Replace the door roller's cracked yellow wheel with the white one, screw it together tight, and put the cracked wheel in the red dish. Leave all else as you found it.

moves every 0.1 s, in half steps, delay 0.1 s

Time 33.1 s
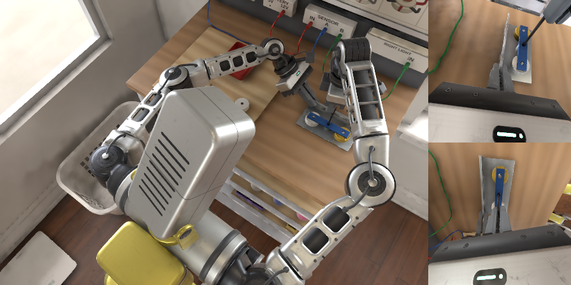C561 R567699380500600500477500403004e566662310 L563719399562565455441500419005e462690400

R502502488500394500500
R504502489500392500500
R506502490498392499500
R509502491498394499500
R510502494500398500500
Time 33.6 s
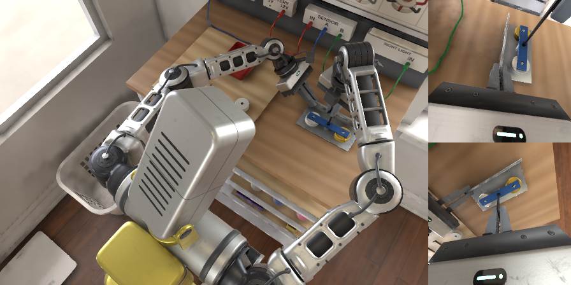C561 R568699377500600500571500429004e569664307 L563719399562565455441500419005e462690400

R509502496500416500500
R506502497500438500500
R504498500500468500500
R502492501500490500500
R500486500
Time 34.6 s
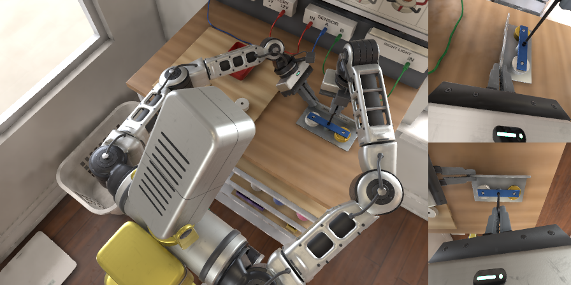C561 R569696376500600500590500456004e569664307 L563719399562565455441500419005e462690400

R491496509500604500500
R494496510500608500500
R496498511500608500500
R496498511502608501500
R500498512502608501500
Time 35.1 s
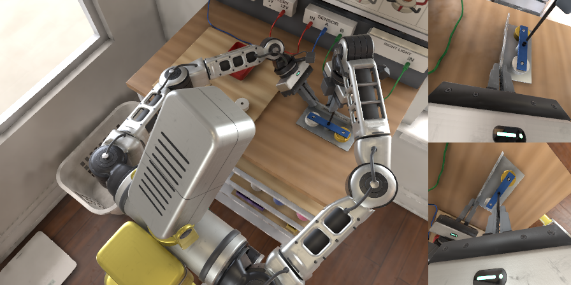C561 R567696379500600500511500401004e566661309 L563719399562565455441500419005e462690400

R503498511500606500500
R506496510500606500500
R507496508500608500500
R509496509500608500500
R509498508500608500500
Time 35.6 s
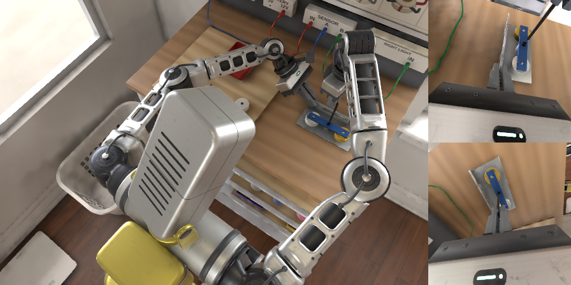C561 R568695381500600500421500439004e564660312 L563719399562565455441500419005e462690400

R511498504501608498500
R511498501501606498500
R510496499500606500500
R512496495500608500500
R510498494500608500500
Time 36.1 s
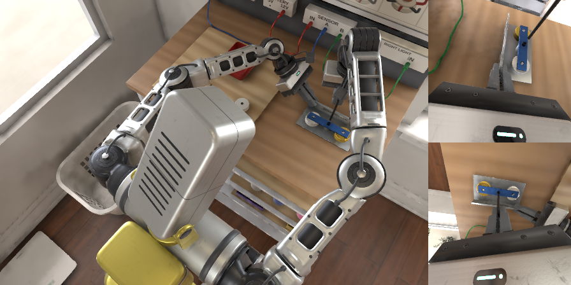C561 R571694382500600500406500535004e562659313 L563719399562565455441500419005e462690400

R508498493500608500500e502488492
R508498491500608500500e503486490
R506496490500608500500
R504498489500606500500
R500496488500606500500
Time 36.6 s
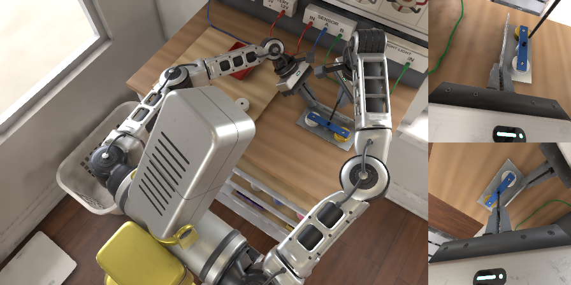C561 R573693380500600500481500598004e563656311 L563719399562565455441500419005e462690400

R497496489500608500500
R497498489499604502500
R496498491499586502500
R497498494500562500500
R497498496500532500500
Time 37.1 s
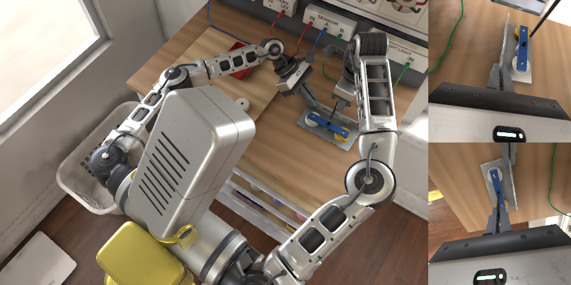C561 R572693377500600500565501576004e564654308 L563719399562565455441500419005e462690400

R500500500500510500500
hold
hold
R500508500500500500500
R498516499500502500500
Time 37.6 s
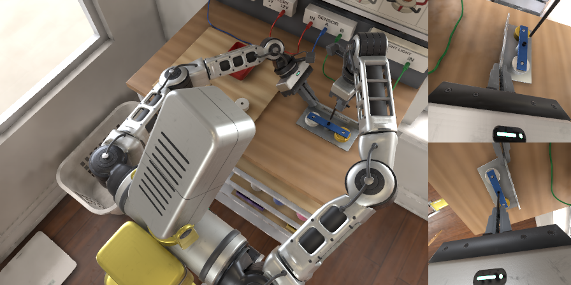C561 R572693377500600500572500570004e564654307 L563719399562565455441500419005e462690400

R501520498
R501520498
R500516500
R500514500
R500512500
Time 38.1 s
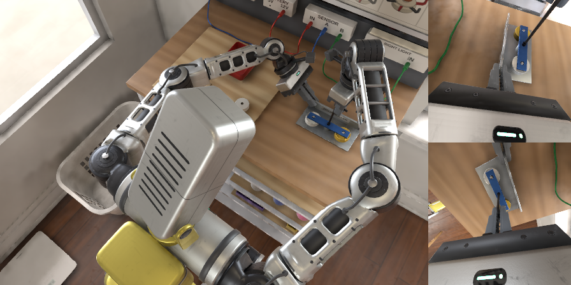C561 R572698377500600500572500569004e566655306 L563719399562565455441500419005e462690400

R500508500
R500504500
hold
hold
R502502501500478500500
R503502504500452500500
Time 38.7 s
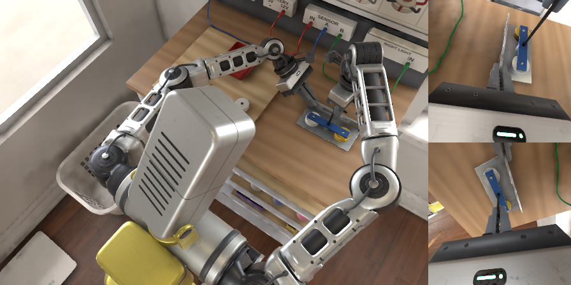C561 R572699377500600500572500569004e567656306 L563719399562565455441500419005e462690400

R505502507500424500500
R503502511500402500500
R502502513500394500500
R499502513500392500500
R498502512500390500500
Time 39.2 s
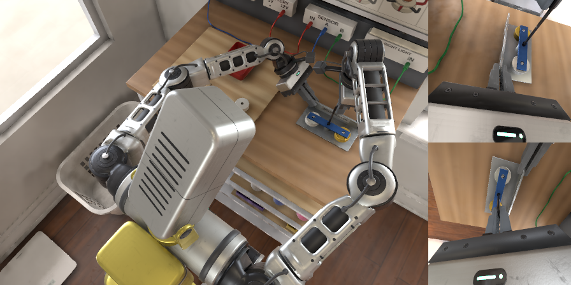C561 R573699379500600500508500600004e566658309 L563719399562565455441500419005e462690400

R496502511502390501500
R494502510502392501500
R491502509500392500500
R489502508500390500500
R488502505500390500500
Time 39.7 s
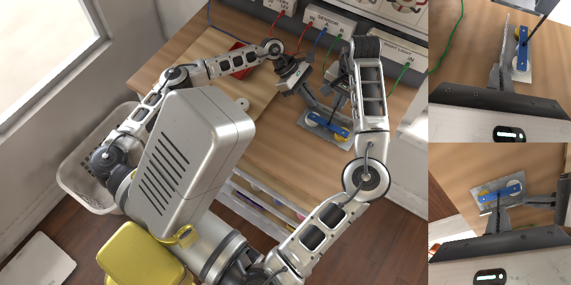C561 R572699381500600500419500559004e564661312 L563719399562565455441500419005e462690400

R487502502500392500500e499496497
R488502500500392500500e502498497
R488502498500392500500
R490502494499392502500
R491502492499392502500
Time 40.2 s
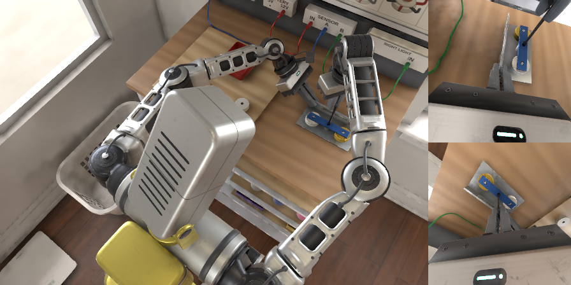C561 R569699382501600500408501461004e564661312 L563719399562565455441500419005e462690400

R493502492499392502500
R494502490500392500500
R497502489500392500500
R500502488499392502500
R501502489499392502500
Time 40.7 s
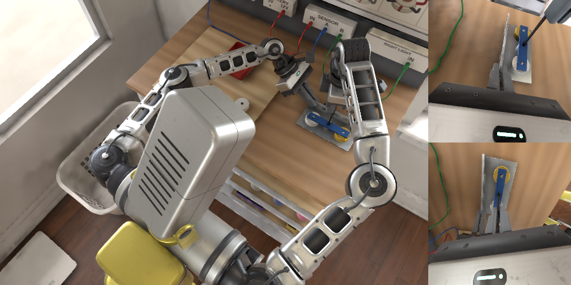C561 R567699379501600500486500401004e567662310 L563719399562565455441500419005e462690400

R504502489500392500500
R506502490500392500500
R509502491500394500500
R510502494500396500500
R509502496500414500500
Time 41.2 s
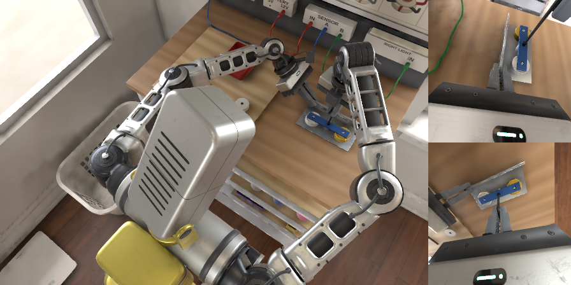C561 R568699376500600500577500436004e570664307 L563719399562565455441500419005e462690400

R506502497500440500500
R503498499500468500500
R502494501
R500488500
R500482500500504500500
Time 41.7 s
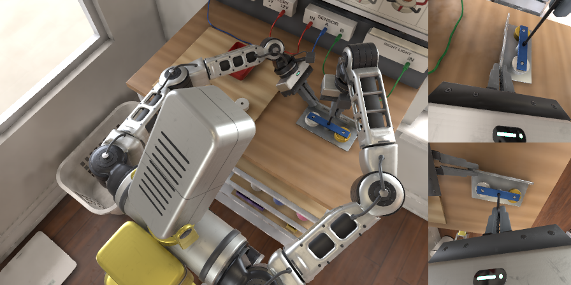C561 R569699376500600500598500480004e570665307 L563719399562564455441500419005e462690400

R497488501500522500500
R495496502500546500500
R493498505500576500500e495488502
R492498507500596500500
R491496509500604500500
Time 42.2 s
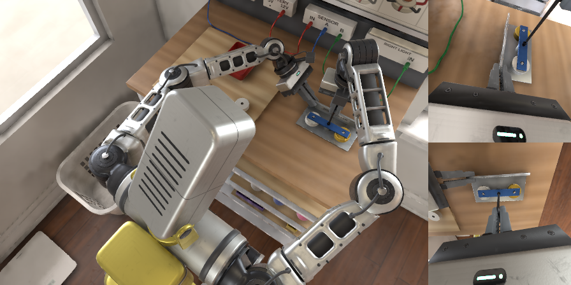C561 R568696376500600500585500448004e569663307 L563719399562565455441500419005e462690400

R492498509500608500500
R496496511500608500500
R498496512500608500500
R500498512500608500500
R503498511500606500500
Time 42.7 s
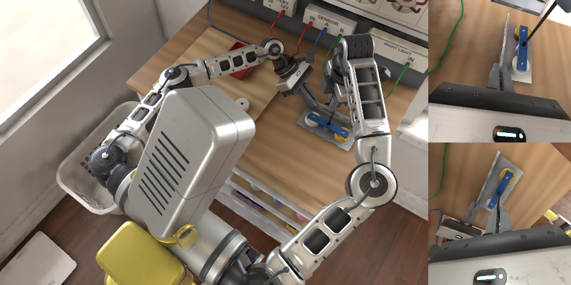C561 R567695379500600500501500400004e566661310 L563719399562565455441500419005e462690400

R506498510500606500500
R507498508501608498500
R509498508501608498500
R509496508500608500500
R510496506500608500500
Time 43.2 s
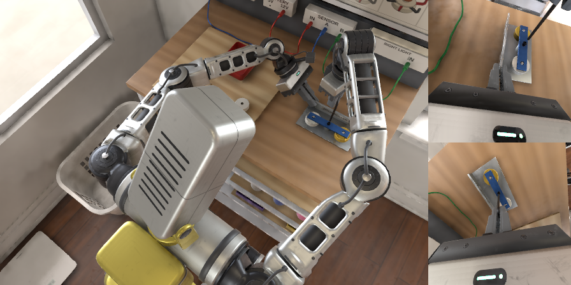C561 R568695382500600500415500447004e563660312 L563719399562565455441500419005e462690400

R511496501500606500500
R512498500500606500500
R511498497500608500500e497490496
R510498494500608500500
R509496491500608500500
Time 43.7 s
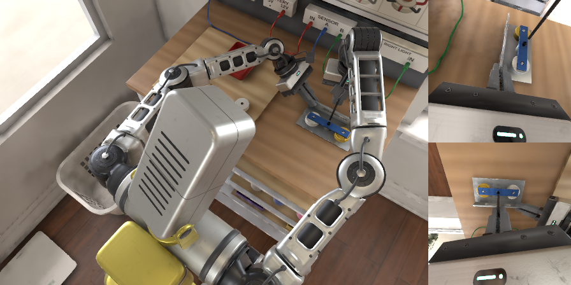C561 R571694382500600500410500544004e562658313 L563719399562565455441500419005e462690400

R508496491500608500500
R506496490500608500500
R502498488500608500500
R500498488500606500500
R497498489500606500500
